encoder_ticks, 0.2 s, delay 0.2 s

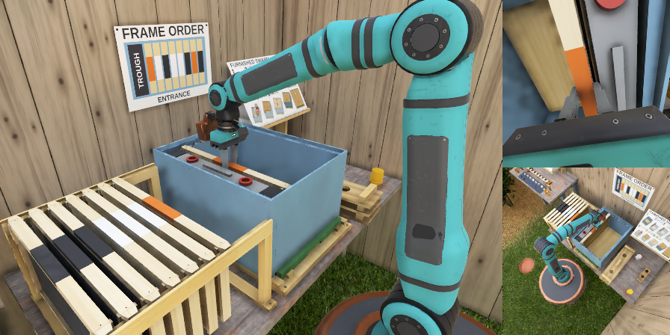R joints 9 4 109 0 66 -1, 670 -92 275, 0 0 -100, 14 99 0, 27. Base. Camera 95 644 716, 50 -75 -44, -83 -55 -1
2145,2099,3289,2047,2802,2042,27,0,0,2048

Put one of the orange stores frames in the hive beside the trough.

2149,2102,3290,2049,2799,2037,42,0,0,2048
